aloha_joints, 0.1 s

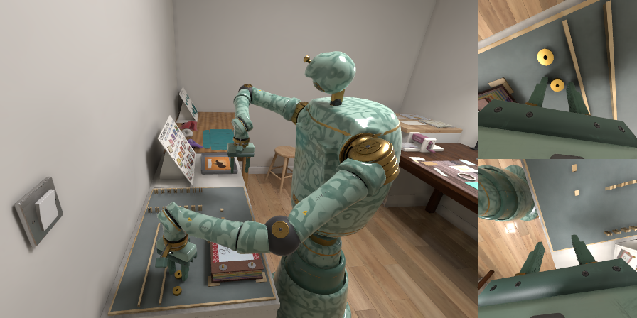R joints 112 46 -112 132 116 -89 20, 358 -173 971, 1 0 -100, 100 1 1, 54. L joints 65 22 -59 58 90 -106 119, 592 224 823, 0 1 -100, 84 -54 0, 38. Torso joints 327. Base. Camera 504 763 1462, -13 -90 -42, -99 13 5
[1.139, 0.388, -1.033, 1.008, 1.566, -1.858, 2.081, 0.34, 1.960, 0.796, -1.962, 2.298, 2.021, -1.547, 0.346, 0.49, 0.327, 0.000, 0.000, 0.000]

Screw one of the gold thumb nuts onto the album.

[1.138, 0.388, -1.033, 1.009, 1.566, -1.857, 2.081, 0.00, 1.959, 0.796, -1.962, 2.298, 2.021, -1.547, 0.346, 0.49, 0.327, 0.000, 0.000, 0.000]
